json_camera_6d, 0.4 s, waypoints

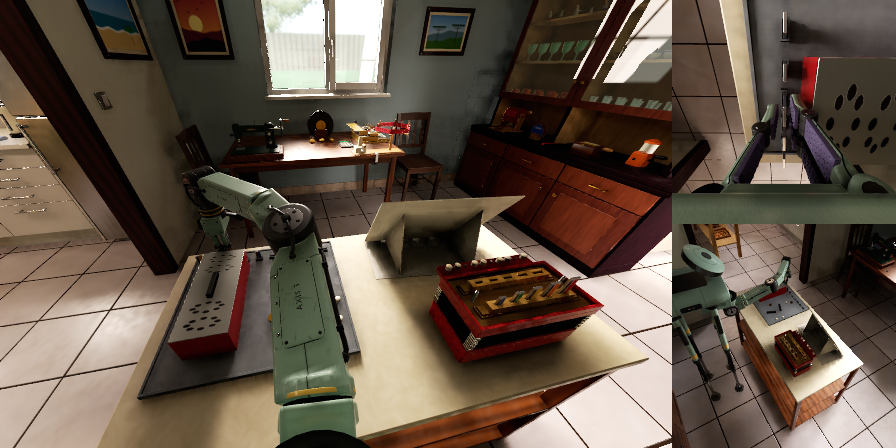R -361 86 743, 0 82 58, 20 57 -80, 14. Base. Camera 572, 0 -82 -58
{"arm": {"position": [-0.361, 0.086, 0.743], "rotation": [0.981, -0.114, 0.160, 0.196, 0.567, -0.800], "gripper": 0.014}, "base": [0.000, 0.000, 0.000]}

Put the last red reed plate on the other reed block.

{"arm": {"position": [-0.361, 0.086, 0.743], "rotation": [0.982, -0.109, 0.154, 0.189, 0.571, -0.799], "gripper": 0.000}, "base": [0.000, 0.000, 0.000]}
